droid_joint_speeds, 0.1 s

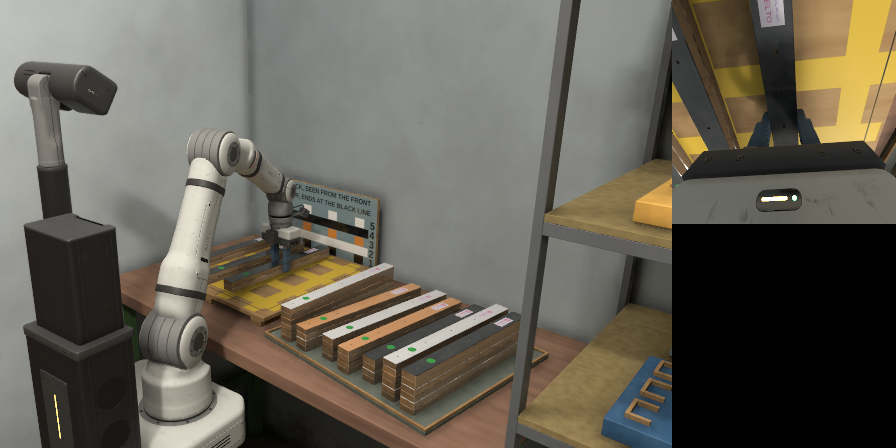R joints -14 22 100 0 59 20, 559 127 57, -1 -1 -100, -10 -99 1, 34. Torso joints 313. Base. Camera -692 -918 694, 79 54 -30, 57 -82 2

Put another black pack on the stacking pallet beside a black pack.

[-0.01, 0.03, 0.04, 0.00, -0.07, 0.01, 1.00, 0.000, 0.000, 0.000, 0.00]
